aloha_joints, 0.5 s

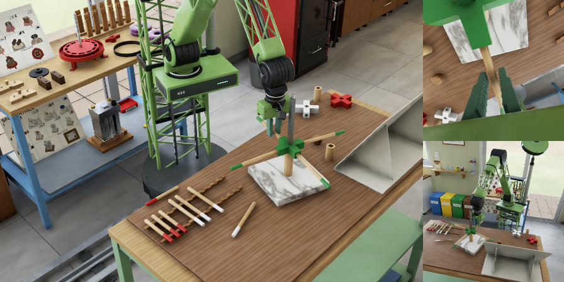R joints -2 34 103 0 43 2, 828 33 964, 0 0 -100, 2 -100 0, 21. Torso joints 588. Base. Camera 2073 -717 1972, -75 31 -58, 41 91 -4
[-0.043, 0.595, 1.805, 0.002, 0.746, 0.026, 0.20, 0.588, 0.000, 0.000, 0.000]

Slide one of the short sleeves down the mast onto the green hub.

[-0.047, 0.559, 1.819, 0.194, 0.758, -0.257, 0.29, 0.588, 0.000, 0.000, 0.000]
